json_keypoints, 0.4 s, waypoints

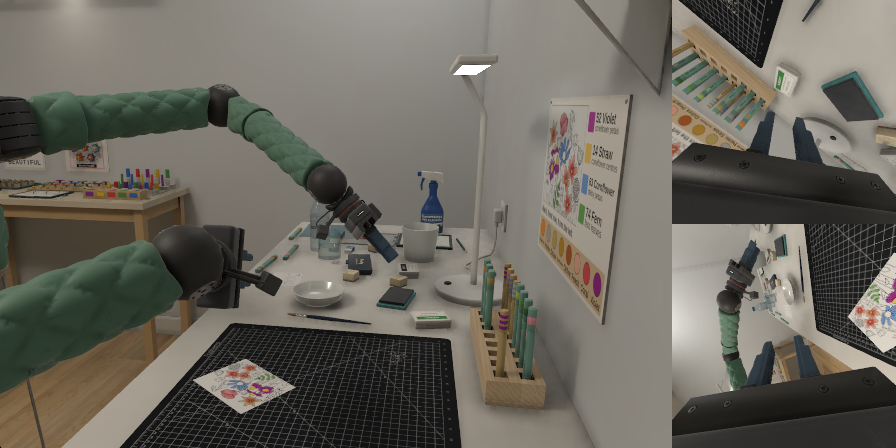R 712 -8 205, -2 94 -34, 1 -34 -94, 28. L 910 350 138, 70 -13 -70, -23 89 -40, 27. Base. Camera 997 -749 457, -18 96 -22, 98 19 0
{"right": {"points": [713.7, -121.2, 246.3, 711.3, -0.2, 228.1, 711.7, -16.7, 182.6]}, "left": {"points": [826.5, 365.7, 222.6, 904.8, 370.9, 128.8, 915.7, 329.0, 147.4]}, "base": [0.0, 0.0, 0.000]}

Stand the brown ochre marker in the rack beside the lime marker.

{"right": {"points": [713.6, -120.8, 245.9, 711.3, 0.3, 227.8, 711.7, -16.2, 182.2]}, "left": {"points": [753.1, 467.7, 220.0, 794.5, 460.9, 105.1, 819.9, 427.1, 125.9]}}
